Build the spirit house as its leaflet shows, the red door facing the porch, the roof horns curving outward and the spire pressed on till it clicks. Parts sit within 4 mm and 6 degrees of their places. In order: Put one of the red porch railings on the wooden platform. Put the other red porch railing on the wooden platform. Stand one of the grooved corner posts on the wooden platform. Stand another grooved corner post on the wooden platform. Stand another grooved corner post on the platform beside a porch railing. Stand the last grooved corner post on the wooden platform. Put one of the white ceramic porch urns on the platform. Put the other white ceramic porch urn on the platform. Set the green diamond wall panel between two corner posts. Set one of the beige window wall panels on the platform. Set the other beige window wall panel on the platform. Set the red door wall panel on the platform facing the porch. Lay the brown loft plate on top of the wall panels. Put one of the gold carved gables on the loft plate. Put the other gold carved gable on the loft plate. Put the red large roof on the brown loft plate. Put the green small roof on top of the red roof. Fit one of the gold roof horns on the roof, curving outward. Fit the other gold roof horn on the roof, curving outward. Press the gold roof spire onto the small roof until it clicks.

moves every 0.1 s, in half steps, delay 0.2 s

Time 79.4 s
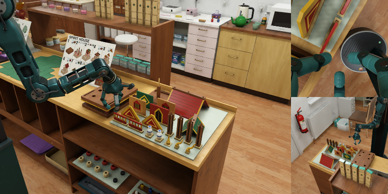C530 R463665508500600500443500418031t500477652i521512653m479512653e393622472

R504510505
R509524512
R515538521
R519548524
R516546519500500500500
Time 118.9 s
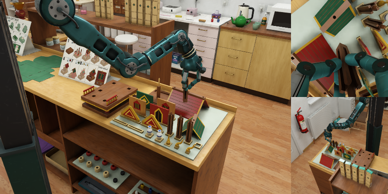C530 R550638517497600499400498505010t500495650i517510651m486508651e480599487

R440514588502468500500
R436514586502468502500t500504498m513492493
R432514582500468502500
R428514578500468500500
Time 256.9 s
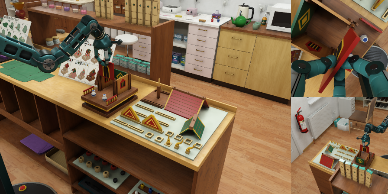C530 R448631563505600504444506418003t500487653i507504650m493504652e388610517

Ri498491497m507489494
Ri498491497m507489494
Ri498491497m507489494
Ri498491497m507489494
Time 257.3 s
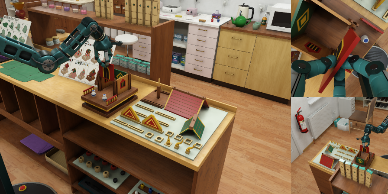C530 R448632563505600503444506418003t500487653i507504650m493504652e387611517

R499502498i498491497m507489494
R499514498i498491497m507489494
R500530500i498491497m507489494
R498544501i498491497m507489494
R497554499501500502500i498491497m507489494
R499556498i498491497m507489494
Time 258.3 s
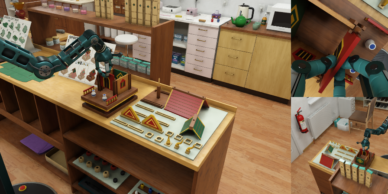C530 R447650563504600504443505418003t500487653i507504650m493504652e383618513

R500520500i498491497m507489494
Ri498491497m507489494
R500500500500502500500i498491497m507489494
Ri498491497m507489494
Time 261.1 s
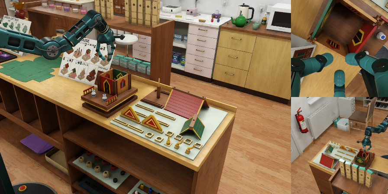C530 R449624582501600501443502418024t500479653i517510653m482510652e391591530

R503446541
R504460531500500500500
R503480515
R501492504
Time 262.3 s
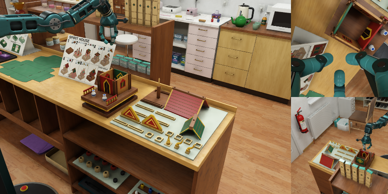C530 R455609590500600500442500418024t500479653i518510653m482510652e400571533

B557502508
B562502507
B565502505
B566502504
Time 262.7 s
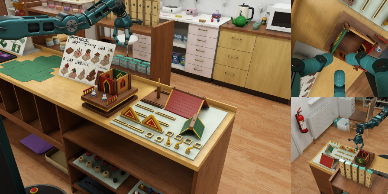C530 R477610586500600500443500418024t500479653i518510653m482510652e423571529

B563502503
R502500499 B559502501
B553502499
B545502498
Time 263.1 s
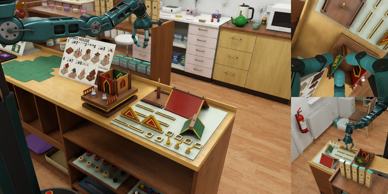C530 R504610581499600500444500417024t500479653i518510653m482510652e450570524

R494496502499500498500 B535502497
B523502497
B511502496
R491498501
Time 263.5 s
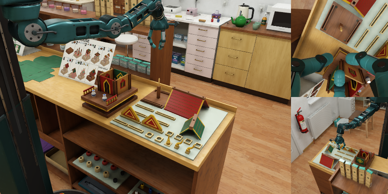C530 R522610578499600500444500417024t500479653i518510653m482510652e465570521

hold
hold
hold
hold
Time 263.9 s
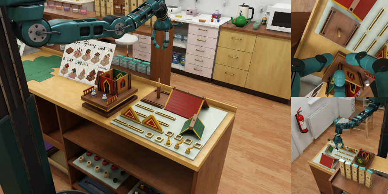C530 R523609577500600500443500418024t500479653i518510653m482510652e466570521

hold
hold
hold
hold
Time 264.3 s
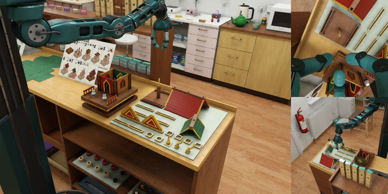C530 R524610577500600500443500418024t500479653i518510653m482510652e466570521

B500500500
R502504499
R502514499e500514500
R500528500e500528500
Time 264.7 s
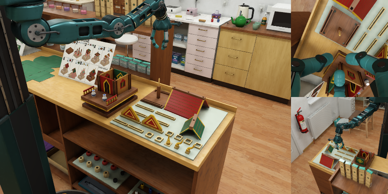C530 R523610577500600500443500418024t500479653i518510653m482510652e466571521

R500538500e500538500
R500546500e500546500
R500556500e499554498
R500554500e499552498
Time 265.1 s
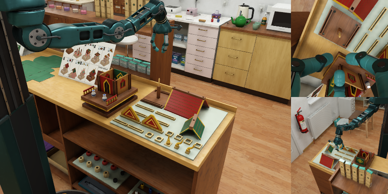C530 R523617577500600500443500418024t500479653i518510653m482510652e466578521

R500546500e500546500
R500540500e500542500
R499542498e500544500
R499540498e502542499
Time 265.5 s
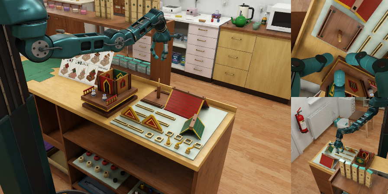C530 R523628577500600500443500418024t500479653i518510653m482510652e466589521

R500540500e500540500
R500542500e500540500
R500538500e500536500
R500532500e500534500
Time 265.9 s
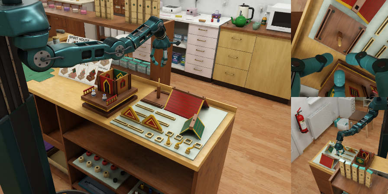C530 R523637577500600500443500418024t500479653i518510653m482510652e465598521

R500536500e500538500
R500540500e500542500
R500536500e500540500
R500524500e500528500
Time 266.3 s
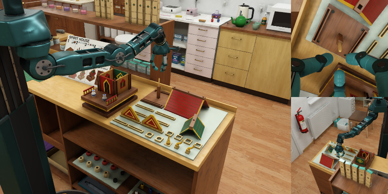C530 R523645577500600500443500418024t500479653i518510653m482510652e466606521

R499512498
hold
hold
R500500500
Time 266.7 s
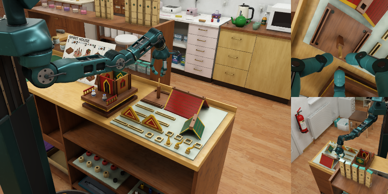C530 R523649577500600500443500418024t500479653i518510653m482510652e466610521

hold
Rt500499500i501501500m499501500
R501514502t500497500i503502500m497502500
R501534504
R501560504
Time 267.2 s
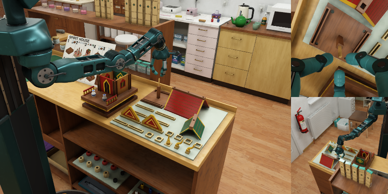C530 R523650577500600500443500418026t500479653i518511653m482510652e466610521

R501580504
R499582503
R499566503
R500546500
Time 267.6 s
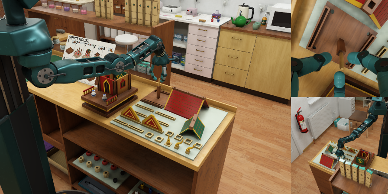C530 R523664578500600499443499418031t500476653i521512653m479512652e464617520

R499532498
R500516500
hold
hold
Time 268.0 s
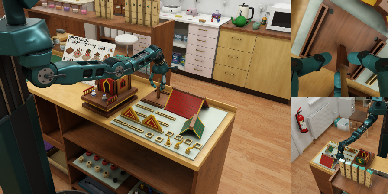C530 R523673578500600500443500418031t500476653i521512653m479512652e464619520

hold
Rt500505500i496498500m503498500
Rt500506500i495497500m504498500
Rt500506500m504498500
Rt500506500i495497500m504498500
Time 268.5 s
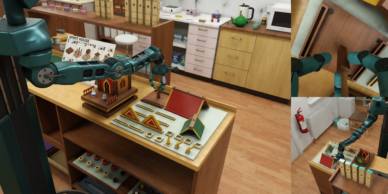C530 R523673578500600500443500418027t500479653i519511653m481511652e464619520

Rt500506500i495497500m504498500
Rt500506500i499499500m504498500
Rt500506500i500500499m502499500
Rt500506500m500500499
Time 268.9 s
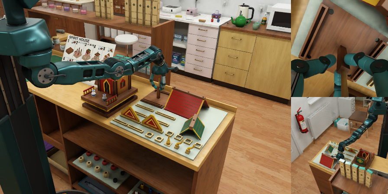C530 R523673578500600500443500418016t500487653i515509653m485509653e464619520

Rt500506499m500500499
Rt500503498i495497498m505497498
Rt500506496i489494495m511494495
Rt500509494i484491491m516491492
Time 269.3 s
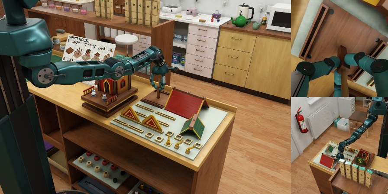C530 R523673578500600500443500418011t500493652i515509653m486508652e464619520

R501496497t500510494i484491491
R502486499m515492492
R499470498m515492492
R492448496
R482430488501498502500
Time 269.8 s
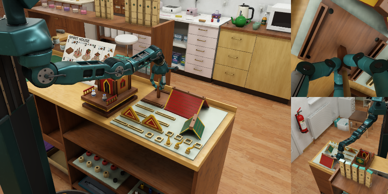C530 R523670578500600500443500418008t500494651i514508652m487508652e464619520

R471418474501496502500
R461412463501496502500
R459410460
R468406466498498501500
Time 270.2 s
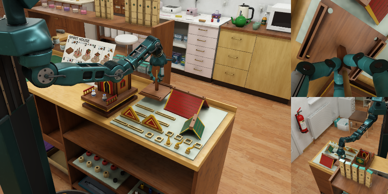C530 R518654574500600501445501416008t500494651i514508652m487508652e463624519

R485400481498496501500
R502396496498496501500
R514402507498496501500t500508496i484492491m516492492
R518414512498496501500i484492491m516492492
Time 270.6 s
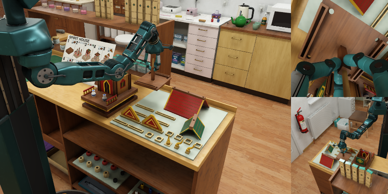C530 R514633569500600501447501415008t500494651i514508652m487508652e465616520

R514430510i484492491m516492491
R509448506i483492491m516493491
R505472504i483492491m516493491
R501490502i483492491m516493491
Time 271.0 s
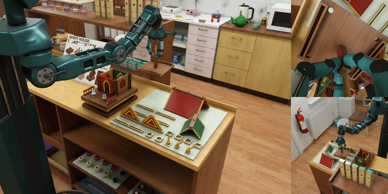C530 R517618572499600500448499414008t500494651i514508652m487508652e467597521

Ri483492491m516493491
Ri483492491m516493491
Ri483492491m516493491 B499500500
Ri483492491m516493491 B492500498
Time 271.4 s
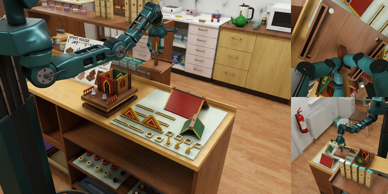C530 R517617572499600500448500414008t500494651i514508652m487508652e467595521

Ri483492491m516493491 B480500496
Ri483492491m516493491 B467500495
Rt500507496i483492491m516493491 B456500495
Ri483492491m516493491 B448500493
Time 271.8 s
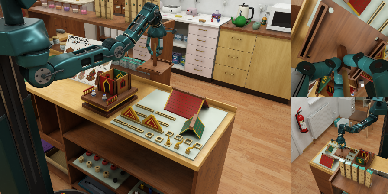C530 R512617571499600500447500415008t500494651i514508652m487508652e460595521

Ri483492491m516493491 B441500490
R499498498499500498500i483492491m516493491 B437500488
Ri483493491m516493491 B435501488
Ri483493491m516493491 B437501488
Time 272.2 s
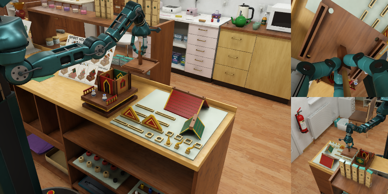C530 R490617573500600500445500417008t500494651i514508652m487508652e437595524

R498498501i483493491m516493491 B441500490
Ri483493491m517493491 B448500491
Ri483493491m517493491 B457500491
Ri483493491m516494491 B467500493
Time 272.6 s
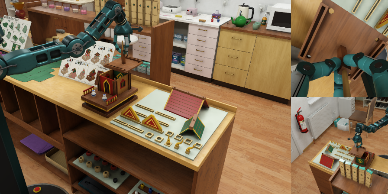C530 R467616576500600500442500418008t500494651i514508652m487507652e414595529

Ri483493491m517494491 B479500496
Ri483493491m517494491 B491500498
Ri483493491m517494491
Ri483493491m517494491
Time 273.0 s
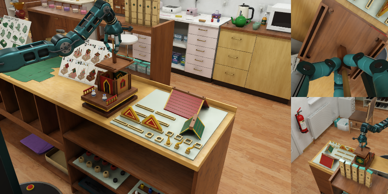C530 R459616577500600500441500419008t500494651i514508652m487507652e405595530

Ri483493491m517494491
Ri482493491m517494491
Ri482493491m517494491
Ri482493491m517494491
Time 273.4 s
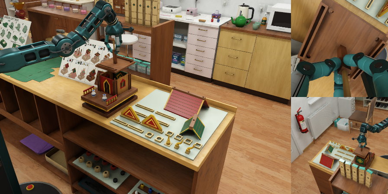C530 R460617577500600500441500419008t500494651i514508652m487507652e405595530

Ri482493491m517494491
Ri482493490m517494490
Ri482493490m517494490
R497500500i482493491m517494491
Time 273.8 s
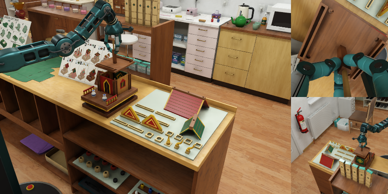C530 R460617577500600500441500419008t500494651i514508652m487507652e405595530

R494512502498500501500i483493491m517494491
R492526503497500502500i483493491m517494491
R492536503495498504500i482493490m517494491
R492536503495498504500i482493490m517494491
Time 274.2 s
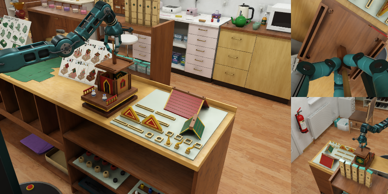C530 R459620577499600499441498419008t500494651i514508652m487508652e405597531

R494528502t500506497i482493491m517494491
R497516500i482493491m517494491
R499506498i482493491m517494491
Ri482493490m517494491
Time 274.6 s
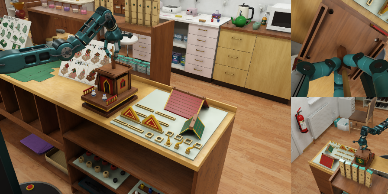C530 R458626577497600496442496419008t500494651i514508652m487508652e404602531

R500498500i482493490m517494491
Ri482493490m517494491
Ri482493490m517494491
R500500500i482493490m517494491
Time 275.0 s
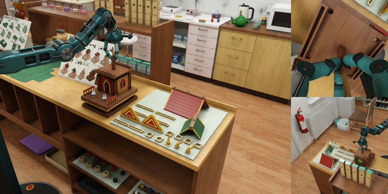C530 R458626577497600496442496419008t500494651i514508652m487508652e404602531

R500502500502500499500i482493490m517494491
Ri482493490m517494491
R499502498i482493490m517494491
R499506498i482493490m517494491
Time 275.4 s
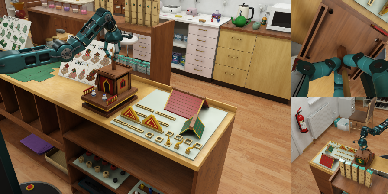C530 R458627578498600497442497419008t500494651i514508652m487508652e404603531

R500508500i482493490m517494491
R500510500i482493490m517494491
R500510500i482493490m517494491
R499510498i482493490m517494491
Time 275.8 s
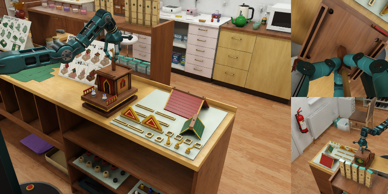C530 R458629578498600497442496419008t500494651i514508652m487508652e404605531

R499508498t500506497i482493490m517494491
R500510500i482493490m517494491
R500510500i482493490m517495491
Ri482493490m517495491
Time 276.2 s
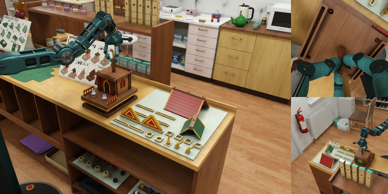C530 R458631578498600497442497419008t500494652i514508652m487508652e404607531

Ri482493490m517495491
Ri482493490m518495491
Ri482493490m518495491
R500500500t500504498i486495493m513496494
Rt500501499i495498498m505499498
Rt500499500i501500500m499500500
Rt500499500
Rt500498500i501501500m499501500
Rt500497500i502501500m498501500
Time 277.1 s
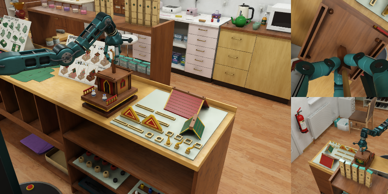C530 R458632578498600497442497419012t500492652i516509653m485509652e404607531

Rt500492500i505503500m495503500
Rt500488501i507504500m492504500
Rt500490501i505503500m495503500
Rt500494500i501501500m499501500
Ri498499500m502499500
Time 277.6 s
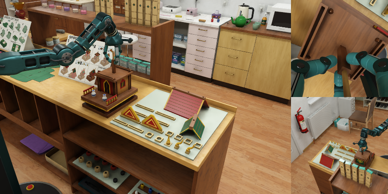C530 R458632578498600497442496419027t500482652i521512653m480512652e404608531

R499490498t500499500
R499474498i498499500
R500452500
R500434497
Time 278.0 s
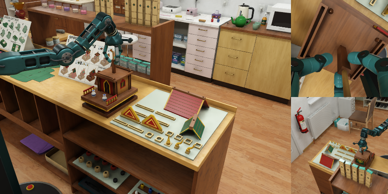C530 R458630577498600497442497419029t500478652i520512653m480511652e404606531

R504422486
R512430470
R523480449502500499500
R531536430
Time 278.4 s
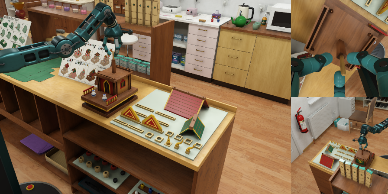C530 R459616576498600497442497419028t500478652i520511653m481511652e405592529

R533568423
R532572424
R530570425500500500500
R530568425502498499500
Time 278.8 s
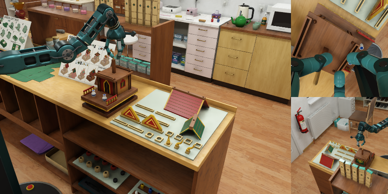C530 R465624561499600498442498419028t500478652i520511653m481511652e410608521

R530568425
R531568427
R531570427
R530570425502500499500
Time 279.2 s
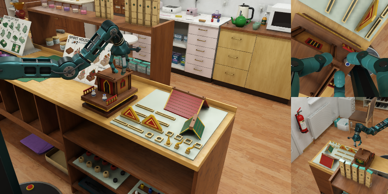C530 R471638545499600499443499418028t500478652i520511653m481511652e413621510

R530568425
R530566428
R524562440
R519556457
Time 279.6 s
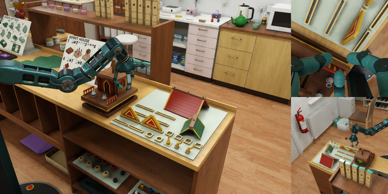C530 R478653529500600500443500418028t500478652i520511653m481511652e413630499

R510544477
R503534490
R500518497
hold
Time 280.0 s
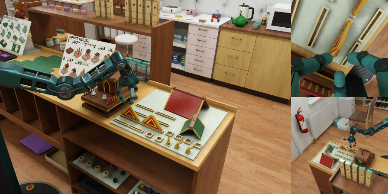C530 R481664521500600500443500418028t500478652i520511653m481511652e412634495

hold
R501514502502498499500t500498500i501501500m499501500
R502532503
R501542502
